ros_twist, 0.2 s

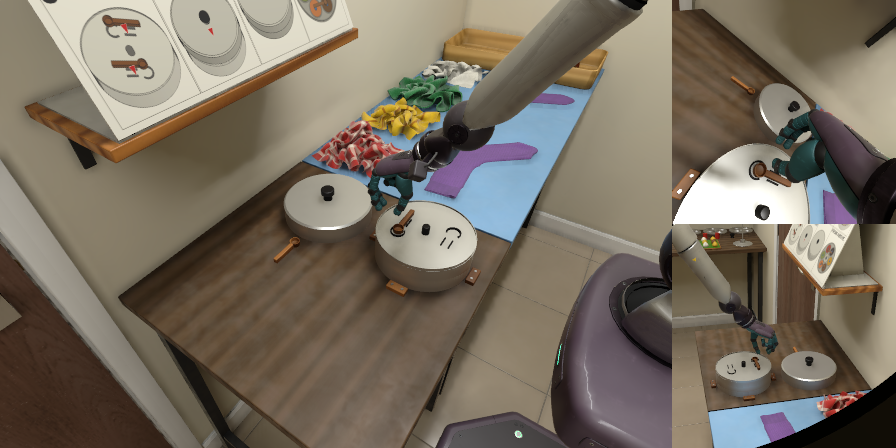R 501 -110 955, 2 0 -100, 100 -3 2, 21, tips 14 29 125, 24 65 126, 7 65 125, -10 42 62, -22 40 56. Base. Camera 226 444 1465, 44 -60 -67, -82 -57 -3

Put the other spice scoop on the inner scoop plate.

twist: {linear: {x: 0.180, y: 0.145, z: -0.065}, angular: {x: 0.03, y: 0.03, z: 0.04}}
gripper: {position: 0.022}
thumb: {thumb_x: 0.000, thumb_y: 0.000, thumb_z: 0.000}
index: {index_x: 0.000, index_y: 0.000, index_z: 0.000}
middle: {middle_x: 0.000, middle_y: 0.000, middle_z: 0.000}
ring: {ring_x: 0.000, ring_y: -0.002, ring_z: 0.006}
little: {little_x: 0.003, little_y: -0.005, little_z: 0.008}
cmd_vel: {linear: {x: 0.000, y: 0.000}, angular: {z: 0.00}}
